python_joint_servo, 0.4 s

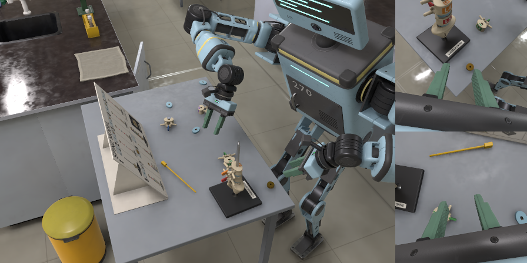R joints 137 40 -110 125 -111 68 81, 497 -138 140, 49 9 -87, 17 -99 0, 43. L joints 122 72 -92 125 -72 52 -22, 449 199 179, 23 -63 -74, -94 -34 -1, 38. Torso joints 419. Base. Camera 1137 655 1057, -44 -60 -67, -80 61 -2
right.servo_j([2.382, 0.705, -1.927, 2.187, -1.935, 1.189, 1.409])
right.gripper.move(0.043)
left.servo_j([2.130, 1.250, -1.600, 2.178, -1.249, 0.915, -0.377])
left.gripper.move(0.038)
torso.move(0.419)
base.move(0.000, 0.000, 0.000)

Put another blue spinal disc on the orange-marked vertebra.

right.servo_j([2.366, 1.037, -2.052, 2.298, -2.030, 1.057, 1.137])
left.servo_j([2.130, 1.250, -1.600, 2.178, -1.249, 0.916, -0.377])
